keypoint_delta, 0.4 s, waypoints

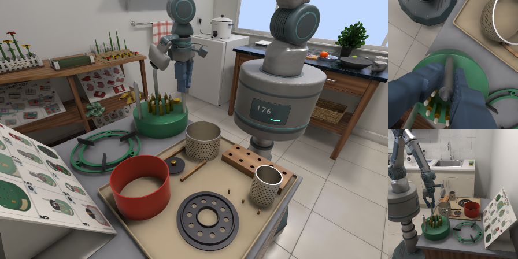R -38 279 675, 1 100 0, -43 0 -90, 15. Base. Camera 454, 1 56 83, 100 -2 0

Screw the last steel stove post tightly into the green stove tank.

R496501506512501474485501525 B500500500
